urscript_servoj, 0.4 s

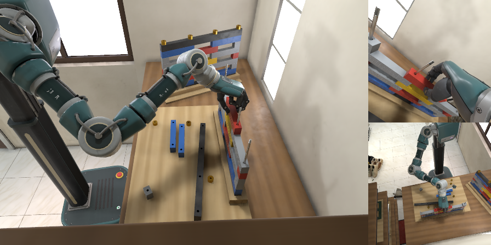R joints 46 38 -40 94 21 -76 38, 667 -233 224, 16 -15 -98, 98 -11 17, 18, tips 15 31 124, 23 64 125, 6 64 125, -11 43 56, -22 42 51. Torso joints 769. Base. Camera 417 -797 743, 11 71 -70, 99 -17 -2
servoj([0.8012, 0.6695, -0.6898, 1.6426, 0.3669, -1.3264, 0.6618])
rq_move(207)
set_thumb([0.015, 0.031, 0.124])
set_index([0.023, 0.064, 0.125])
set_middle([0.006, 0.064, 0.125])
set_ring([-0.011, 0.043, 0.056])
set_little([-0.022, 0.042, 0.051])
set_torso([0.769])
set_base([0.000, 0.000, 0.0000])

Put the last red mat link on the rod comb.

servoj([0.7980, 0.6695, -0.6902, 1.6399, 0.3643, -1.3202, 0.6620])
rq_move(185)
set_thumb([0.015, 0.026, 0.124])
set_index([0.024, 0.069, 0.125])
set_middle([0.006, 0.069, 0.125])
set_base([0.000, 0.000, -0.0001])
